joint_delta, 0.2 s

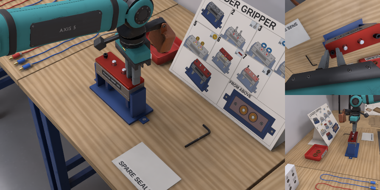R joints 1 -11 113 0 78 9, 537 -8 136, 0 0 -100, 17 99 0, 22. Camera -18 -731 956, 45 56 -70, 77 -63 0

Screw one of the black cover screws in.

R501503497500500499505
